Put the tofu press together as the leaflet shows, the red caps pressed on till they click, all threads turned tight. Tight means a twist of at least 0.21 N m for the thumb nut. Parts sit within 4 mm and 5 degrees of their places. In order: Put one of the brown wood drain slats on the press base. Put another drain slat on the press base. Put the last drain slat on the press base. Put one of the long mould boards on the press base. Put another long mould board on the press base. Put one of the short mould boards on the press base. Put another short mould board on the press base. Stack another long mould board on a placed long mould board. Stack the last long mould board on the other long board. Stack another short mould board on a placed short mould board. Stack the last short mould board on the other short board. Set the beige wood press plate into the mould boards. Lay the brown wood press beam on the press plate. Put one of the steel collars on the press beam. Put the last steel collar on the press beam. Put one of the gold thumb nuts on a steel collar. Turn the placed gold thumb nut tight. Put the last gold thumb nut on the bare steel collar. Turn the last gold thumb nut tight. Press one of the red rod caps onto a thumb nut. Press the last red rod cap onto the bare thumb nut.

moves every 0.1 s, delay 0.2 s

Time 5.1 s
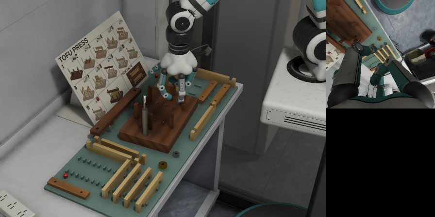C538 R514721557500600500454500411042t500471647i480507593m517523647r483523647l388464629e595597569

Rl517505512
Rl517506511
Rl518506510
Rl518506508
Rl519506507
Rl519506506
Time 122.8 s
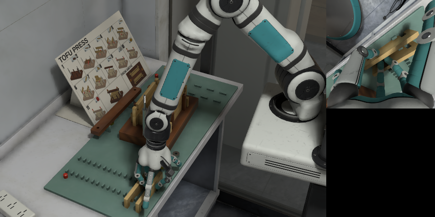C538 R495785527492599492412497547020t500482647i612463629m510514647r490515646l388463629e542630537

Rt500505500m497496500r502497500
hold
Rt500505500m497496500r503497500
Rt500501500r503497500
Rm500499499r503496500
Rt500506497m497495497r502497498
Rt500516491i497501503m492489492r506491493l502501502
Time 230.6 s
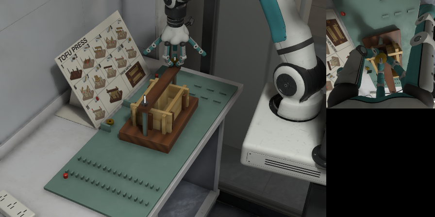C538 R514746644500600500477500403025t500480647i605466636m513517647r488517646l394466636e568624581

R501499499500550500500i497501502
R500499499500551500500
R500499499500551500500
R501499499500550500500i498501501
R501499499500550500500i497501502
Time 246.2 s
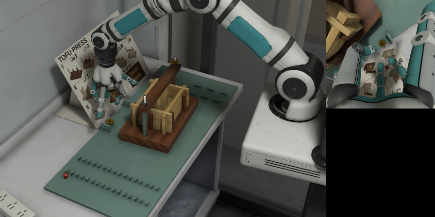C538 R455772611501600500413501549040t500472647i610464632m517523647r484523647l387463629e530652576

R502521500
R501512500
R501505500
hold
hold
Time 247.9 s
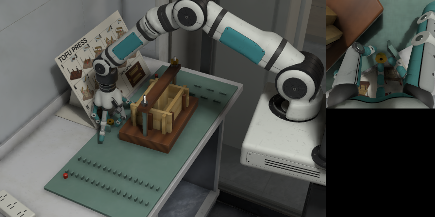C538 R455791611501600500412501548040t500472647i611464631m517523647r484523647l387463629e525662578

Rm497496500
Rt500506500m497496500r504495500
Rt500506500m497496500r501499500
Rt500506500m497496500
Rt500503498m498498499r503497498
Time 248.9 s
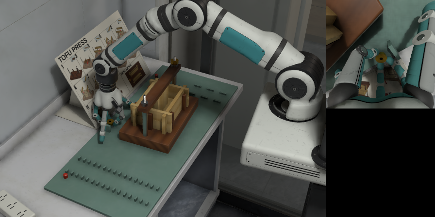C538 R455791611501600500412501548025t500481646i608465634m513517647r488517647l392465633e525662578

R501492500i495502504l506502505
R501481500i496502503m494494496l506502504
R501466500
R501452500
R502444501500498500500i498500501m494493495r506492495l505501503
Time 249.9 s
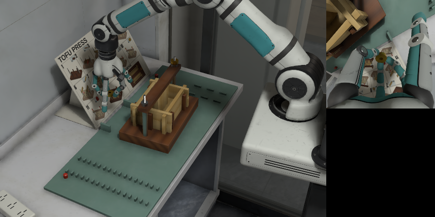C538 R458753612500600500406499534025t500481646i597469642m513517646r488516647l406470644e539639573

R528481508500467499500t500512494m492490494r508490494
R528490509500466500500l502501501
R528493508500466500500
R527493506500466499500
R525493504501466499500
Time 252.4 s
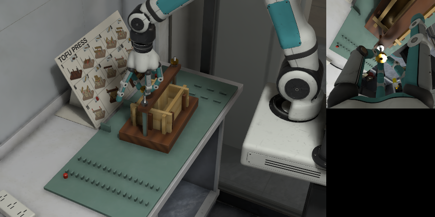C538 R488737584500600500582500442025t500481646i596469642m513517646r488517647l409471645e566616556

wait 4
R501499501
hold
hold
R500500501
R500501501
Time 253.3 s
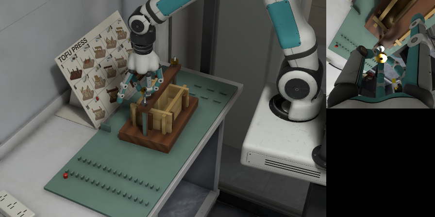C538 R488737584500600500582500442025t500481646i596469642m513518646r488517647l411471645e567616556

R500502500
R501503500
R501504501
R501505501
R501506500
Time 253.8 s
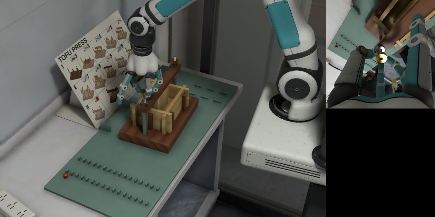C538 R487739584500600500582500442025t500481646i596469642m513518646r488517647l411471645e565617556

R502507500
R502508501
R501508501
R501507500
R501506500500500501500
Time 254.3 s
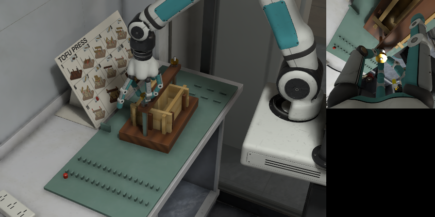C538 R487743584500600500582500442025t500481646i596469642m513518646r488517647l411471645e563618557

R501503501500502501500
R501500501500508500500
R501500501500525500500t500509495m492492495r506492495
R501500501500542501500t500511494m491491494r507490494
R502500502500550501500t500512494
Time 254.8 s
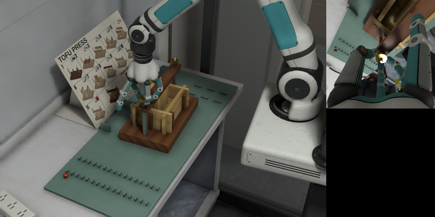C538 R487745584500600500570500429025t500481646i596469642m514518646r489517647l411471645e562618557

R502500502500551500500
R502500501500551500500
R502500501500551500500
R502500501500551500500
R502500501500551500500
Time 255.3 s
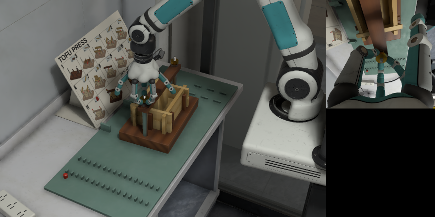C538 R488745585500600501482501402025t500481646i596469642m513518646r488517646l411471645e562618557

R502500501500551500500
R502500500500551501500
R502500500500550501500
R502500500500550500500
R502500500499551500500
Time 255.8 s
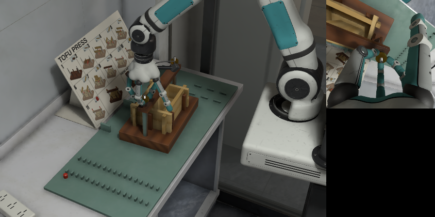C538 R488745585500600501409500459024t500481646i596469642m513517646r488517646l411471645e562618557

R502500500499551500500
R502500500500551500500
R501500500500551500500
R501500499500551500500
R501500500500551500500
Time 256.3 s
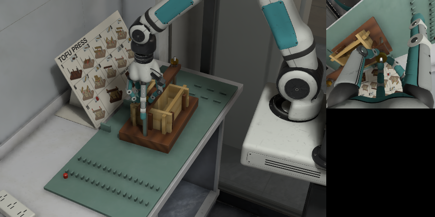C538 R488745584501600500414500552024t500481646i596469642m513517646r488517646l411471645e562618557

R501500500500551501500
R501500500500551501500
R501500500500550500500
R500500500500550500500
R500500500500551500500
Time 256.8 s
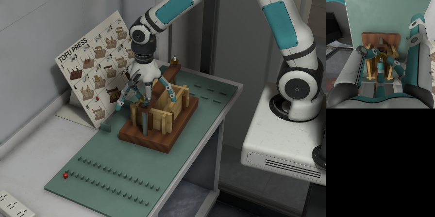C538 R488745584500600500494500600024t500481646i596469642m513517646r488517646l411471645e562618557

R500500500500551501500
R500500500500551501500
R500500501500551500500
R500500501500551500500
R500500501500550501500
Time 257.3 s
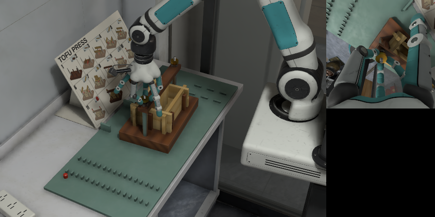C538 R488745584500600500579500562024t500481646i596469642m513517646r488517646l411471645e562618557

R501500501500550501500
R501500501500538500500
R501500501500517500500
hold
hold
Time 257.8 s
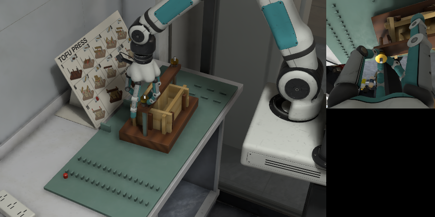C538 R487745584500600500600500494024t500482646i596469642m513518646r488517646l411471645e562618557

R501500500500499500500t500508496m494493496r506494496
R501500500500494500500t500502499m498498499r502498499
R501500500500476500500t500499500m500501500r499500500
R502500500500458500500r500501500
R502500500500450500500t500499500m501500500r500501500
R502499501500449500500m501500500r500501500
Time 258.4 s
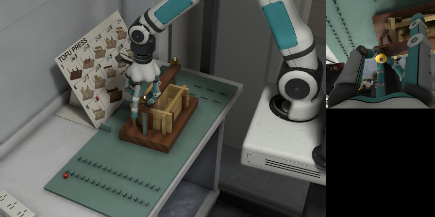C538 R488745584500600500598500518027t500480647i596469642m513519646r486517647l411471645e562618557

R502499501500449500500t500497500i501500499m503502500r498503500l498500499
R502499501499449500500t500496499r498504499
R501499501499449500500r499503500
R501499502500449500500t500497500i507498496m500501500l491497496
R501499501500449500500i511496492m499499500l486495492
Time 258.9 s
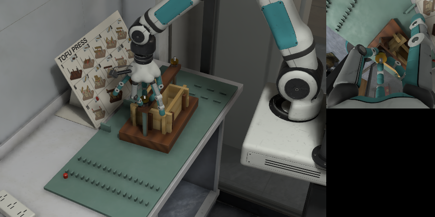C538 R488745584501600500540500592034t500476646i597469642m515521646r485520646l410471644e562618557

R501499500500449500500i511496492m499499500l487496492
R501499501500449501500i508497493l488496491
R501500501500450500500i506498494l490497492
R501500500500450500500i504499496
R501499500500449500500i504499496l496499496
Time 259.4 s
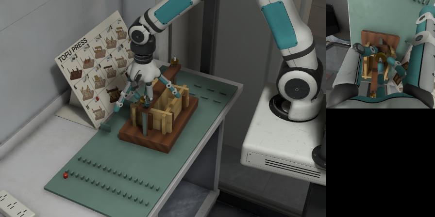C538 R488745584500600500447500585036t500474646i608465633m515521646r485522647l394465634e562618557

R502499501500449500500i504499497l498499498
R502499501500449500500
R501499500500449500500i504499496
R501499500500449500500i503499497
R501499500500450500500
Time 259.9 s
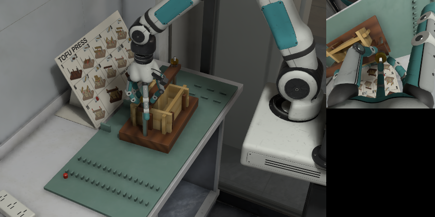C538 R488746584500600500400500503036t500474646i610464632m515521646r485522647l387463629e562618557

R501499501500450500500
R501499501500449500500
R501499500500449500500
R502499500500449500500
R502499500500449500500
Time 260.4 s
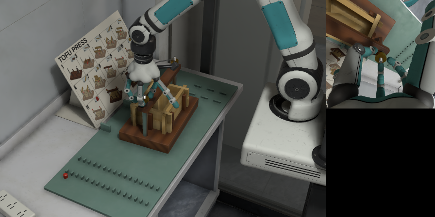C538 R488745584500600500441500419036t500474646i613464629m515521646r485522647l387463629e562618557

R501499501500450500500
R501499501500450500500
R501500500500449501500
R501500500500449501500
R502499501500450500500
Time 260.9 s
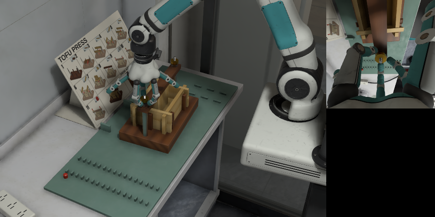C538 R488745584500600500533500406036t500474646i613464629m515521646r485522647l387463629e562618557

R502499501500463500500
R501499500500483500500
hold
hold
Rr500499500
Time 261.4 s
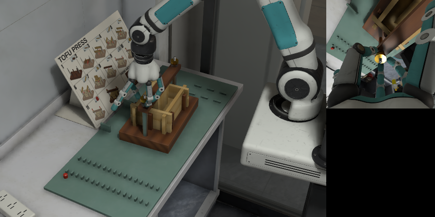C538 R488745584500600500583500444036t500474646i613464629m515521646r485522647l387463629e562618557

R501499501500501500500t500503500m498497500r502496500
Rt500505500m497496500r503495500
R501499501500502501500r503495500
Rt500505500m497496500r504495499
R502499500500504500500t500505500m500500499r501499499
R501500500500510500500t500503498m498497498r502497498
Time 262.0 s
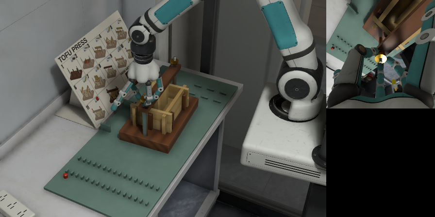C538 R488745584499600500581500442028t500478647i613464629m513518647r487518647l387463629e562618557

R501500500500526500500t500506496i496501504m496495497r504494497l504502504
R502499500500542500500t500510494i494502505m493491495r506490495l506502505
R502499501500549500500l506502505
R501499501500550500500i494502505m493493496l506502505
R501499501500550500500i494502505l506502505
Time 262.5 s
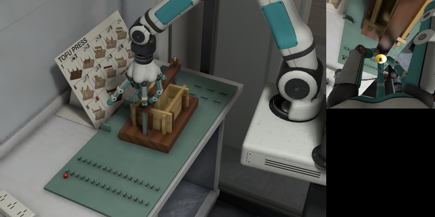C538 R488746584500600500546500411025t500480646i609465633m513516646r488517647l391465633e562618557

R501499501500550500500i494502505l506502505
R501499501500550500500i494502504l506502504
R501499500500551500500i495502504l506502504
R501499500500551501500i496501503l506502504
R501499501500550501500i496501503l506502504
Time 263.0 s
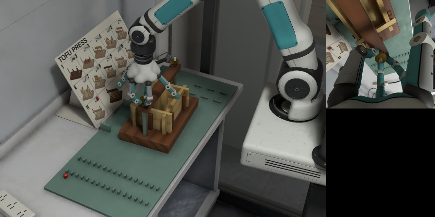C538 R488746584500600500453501412025t500480646i600468640m513517646r488516647l400467639e562618557

R501499501500550500500i500499500
R501499501500550500500
R501499500500551500500
R501499500500552500500
R501499501500552500500
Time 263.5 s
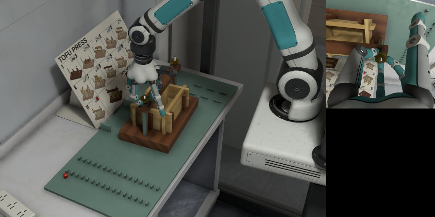C538 R488746584500600501401500488024t500480646i598468641m513516646r489516647l406470644e562618557

R501499501500553501500
R501499500500553501500
R501499500500553500500
R501499501499553500500
R501499501500553501500
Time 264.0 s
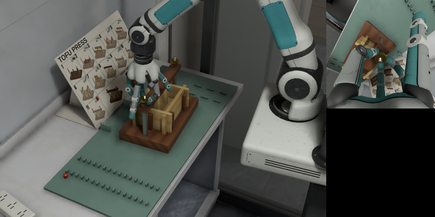C538 R488746584500600500437500577024t500480646i599467641m512516646r488516647l407470644e562618557

R502499500500552501500
R501499500500551500500
R501499500500551500500
R501499500500551500500
R501499500500550500500
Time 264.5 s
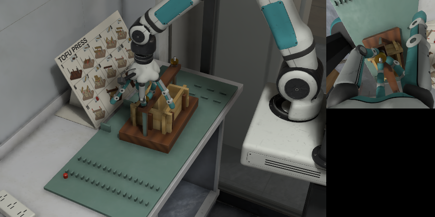C538 R488746584500600500531500595024t500480646i599467641m512516646r488516647l407470644e562618557

R501499500500550500500
R501499500500550501500
R501499501500550501500
R501499501500547500500
R501499500500529500500
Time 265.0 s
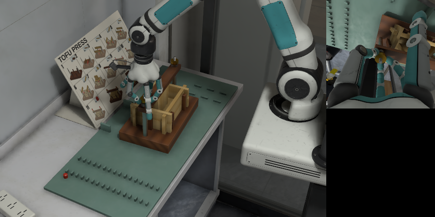C538 R488746584500600500596500530024t500480646i599467641m512516646r488516647l407470644e562618557

R501499500500510500500
hold
Rm493494496r504491496
Rt500508496m495495497r503493497
R501499501500499500500t500503499m498498499r501498499
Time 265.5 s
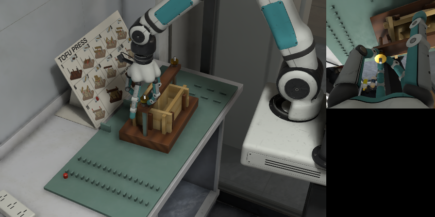C538 R488746584500600500600500494024t500480646i599467641m512516646r488516647l407470644e562618557

R501499501500495500500t500499500m501500500r500501500
R501499500500477500500m501500500
R501499500500458500500t500499500m501501500
R501499501500450501500t500499499r500501499
R501499501500450501500t500497499m502502499r499502499
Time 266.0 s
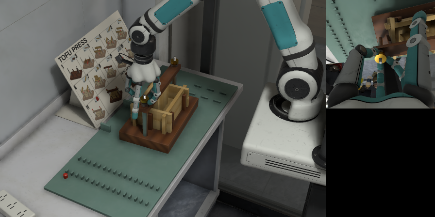C538 R488746584500600500598500519028t500478647i599467641m513518647r487518647l407470644e562618557

R502499500500450500500t500497500r499503499
R502499500500449500500
R501500501500449500500i505499497r499502500l494498496
R501500501500449500500i506498496l489497493
R501499500500449500500i511497491r499500500l486495490
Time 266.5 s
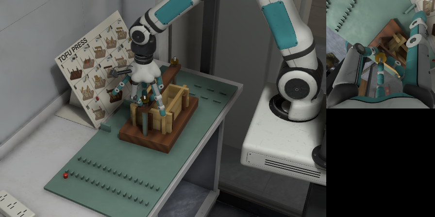C538 R488746584500600500540500592033t500475646i599467641m515520646r486520646l407470644e562618557

R501499500500449500500i509497493l487496490
R502499501500449500500i508498493
R501499501500449500500l494498495
R501499500500450500500i503499497
R501499500500450499500l498499498
